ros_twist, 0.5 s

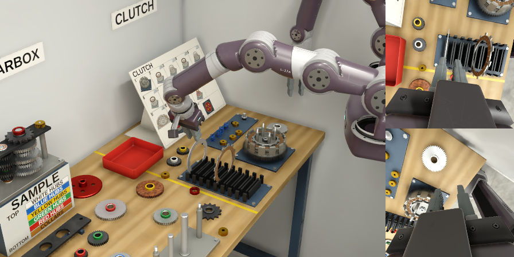R 352 -308 178, 0 -1 -100, -88 -47 0, 30. L 591 92 171, -9 -46 -88, -98 22 -2, 16. Base. Camera 89 1446 1019, 30 -81 -50, -94 -35 0

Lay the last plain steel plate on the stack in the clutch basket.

right_twist: {linear: {x: -0.001, y: 0.000, z: 0.000}, angular: {x: 0.00, y: 0.00, z: 0.00}}
right_gripper: {position: 0.030}
left_twist: {linear: {x: 0.019, y: 0.008, z: -0.030}, angular: {x: 0.01, y: 0.03, z: 0.01}}
left_gripper: {position: 0.016}
cmd_vel: {linear: {x: 0.000, y: 0.000}, angular: {z: 0.000}}
